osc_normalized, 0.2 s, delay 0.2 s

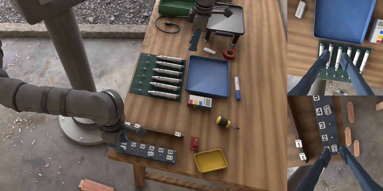R 662 -166 59, 9 6 -99, 58 -81 0, 23. L 564 310 174, 0 1 -100, 59 -81 0, 27. Camera 925 -313 803, -41 39 -83, 67 74 1

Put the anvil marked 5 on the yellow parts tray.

[-0.111, -0.244, 0.123, -0.016, 0.020, 0.000, 0.62, 0.037, -0.280, -0.070, 0.000, 0.000, 0.000, 0.56]
